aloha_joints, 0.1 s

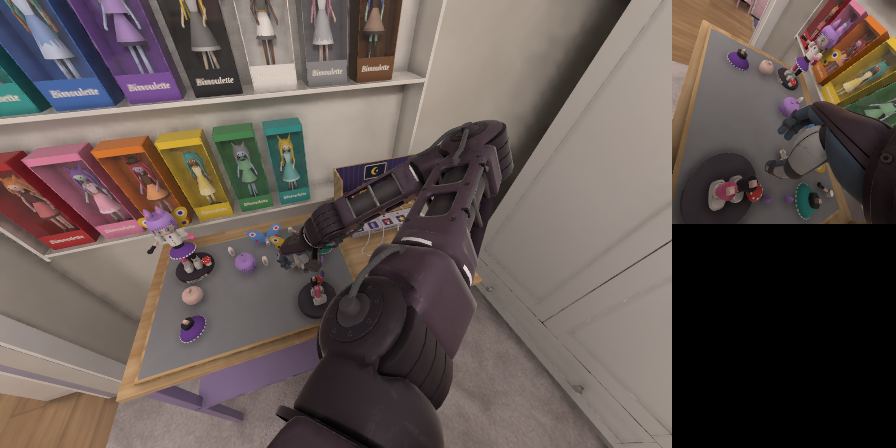R joints 52 111 -84 137 -137 33 -129, 303 -379 942, -1 0 -100, 100 5 -1, 39, tips 13 14 105, 20 65 105, 5 65 105, -9 34 56, -18 33 50. Torso joints 696. Base. Head -68 43. Camera 79 -111 1423, 28 -66 -70, -93 -38 -1
[0.916, 1.939, -1.471, 2.399, -2.384, 0.570, -2.254, 0.48, 0.013, 0.014, 0.105, 0.020, 0.065, 0.105, 0.005, 0.065, 0.105, -0.009, 0.034, 0.056, -0.018, 0.033, 0.050, 0.696, 0.000, 0.000, 0.000, -1.184, 0.756]

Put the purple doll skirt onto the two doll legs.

[0.827, 1.768, -1.247, 2.271, -2.204, 0.645, -2.411, 0.49, 0.013, 0.013, 0.105, 0.020, 0.065, 0.105, 0.005, 0.065, 0.105, -0.009, 0.034, 0.056, -0.018, 0.033, 0.050, 0.696, 0.000, 0.000, 0.000, -1.183, 0.756]
